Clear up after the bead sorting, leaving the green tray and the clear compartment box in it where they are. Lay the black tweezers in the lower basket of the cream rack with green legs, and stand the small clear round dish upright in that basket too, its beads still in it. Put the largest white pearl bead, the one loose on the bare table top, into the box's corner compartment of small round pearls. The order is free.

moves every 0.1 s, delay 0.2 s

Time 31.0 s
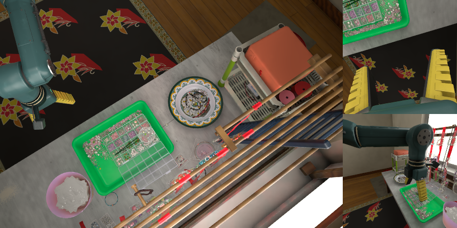C574 R410696309500600500416500446092e399627382

hold
B500503500
B500512500
B499525500
B499537500
B499547500
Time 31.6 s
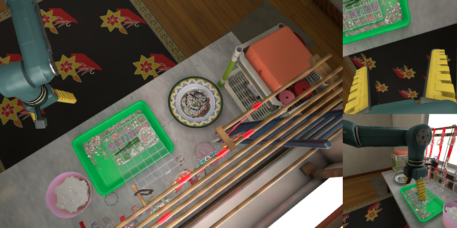C574 R414696312500600500416500446092e403627385

B498555500
B498561500
B499565500
B499565500
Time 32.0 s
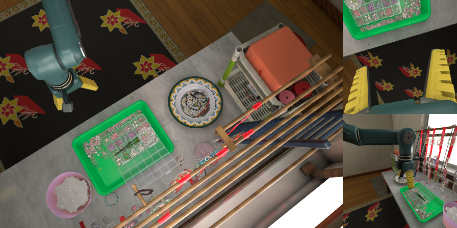C574 R433696325500600500416500446092e422627398

B498563499
B498558499
B499552500
B499543500
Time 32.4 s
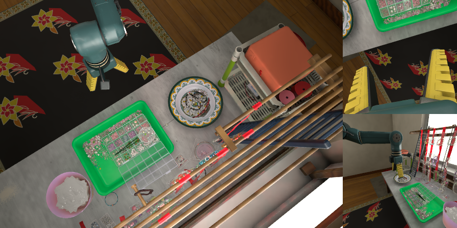C574 R456696341500600500416500446092e444627414

B499533500
B499521500
B500509500
hold
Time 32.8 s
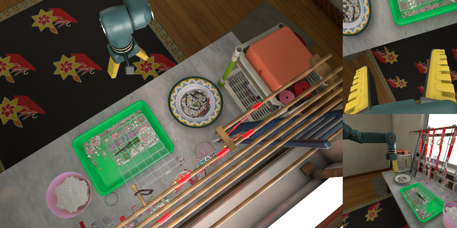C574 R469696350500600500416500446092e457627422

hold
hold
hold
hold
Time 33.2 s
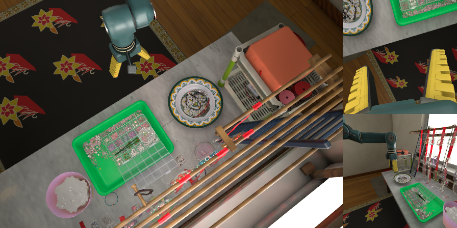C574 R469696349500600500416500446092e457627422

hold
R503498497500504500460
R506496493500508500460
R509493489500513500460
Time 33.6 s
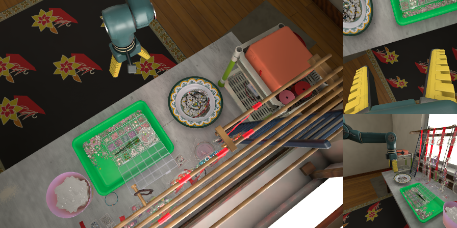C574 R469696349500600500415500448090e457627422

R511491487500517500460
R513490485500519500460
R513490484500519500472
R513490485500519500500
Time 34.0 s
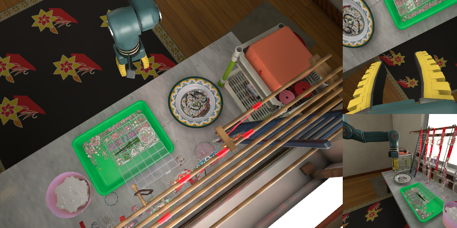C574 R474693343500600500405500469041e459627417

R513490486500519500500
R513490485500518500500
R513490484500518500500
R513490484500519500500
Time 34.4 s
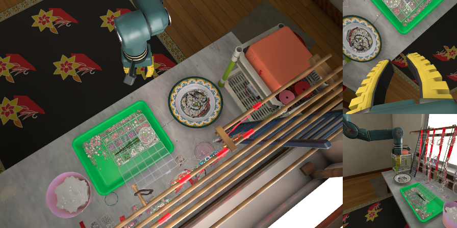C574 R479688337500600500400500497027e463626410

R513491485500519499500
R513491485500519499500
R513490485500519500500
R513490485500519500500
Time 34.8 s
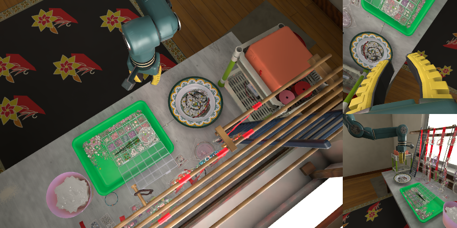C574 R484685331500600500403500522027e465625404

R513490485500519500500
R512490485500518500500
R513490485500518500500
R513490485500519500500
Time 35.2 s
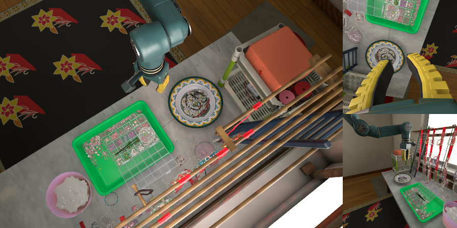C574 R490680324500600500415500552027e470622396

R513490485500519500500
R513490485500519500500
R512491486500518500500
R510493489499514500500
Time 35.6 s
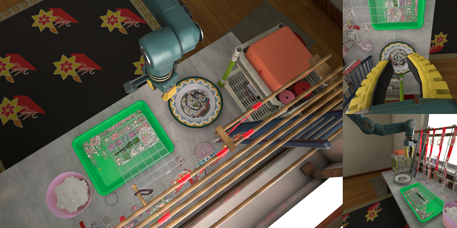C574 R496676317500600500433499574027e475619388

R507494492499510500500
R503497496500505500500
R501499498
hold
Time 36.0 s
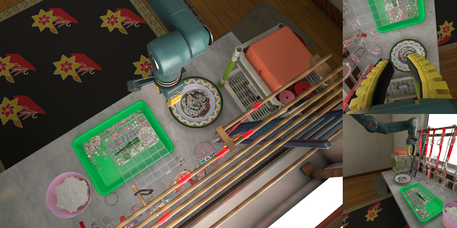C574 R499673313500600500445500584027e477617385

hold
R500501500
R500503500e500505500
R500508500e500509500
R500512500e500513500
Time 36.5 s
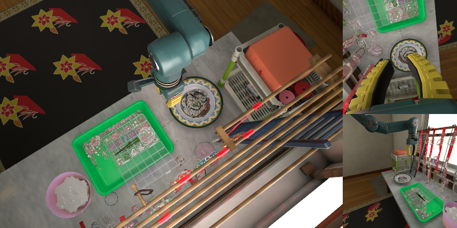C574 R499673313500600500445500584027e477617385

R500515500e500516500
R500519500e500520500
R500523500e500522501
R500526500e500523501
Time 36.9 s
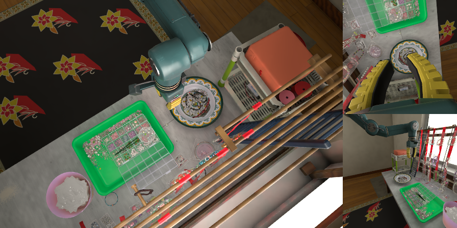C574 R499681313500600500445500584027e477624385

R500528500e500523501
R500526500e500523501
R500522500e499523501
R500522500e499523501
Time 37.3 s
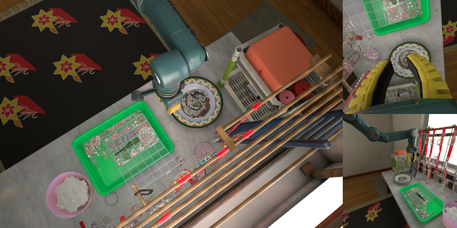C574 R499692313500600500445500584027e477634385

R500523500e500523500
R500523500e500523500
R500522500e500523500
R500522500e500523501
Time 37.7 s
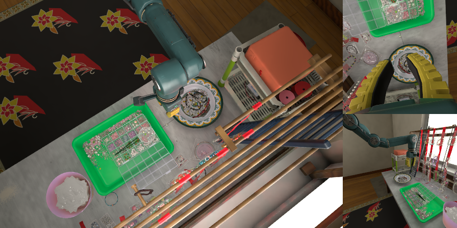C574 R499702313500600500445500584027e477644385

R500523500e500523500
R500523500e500523500
R500523500e500522500
R500521500e500521500
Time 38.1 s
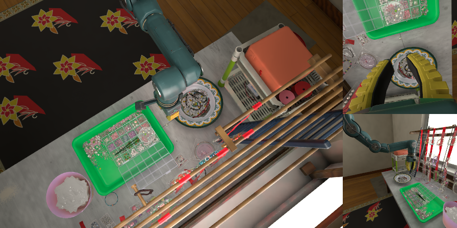C574 R499712313500600500445500584027e477654385

R500521500e500521500
R500520500e500521501
R500521500e500521501
R500521500e500521500
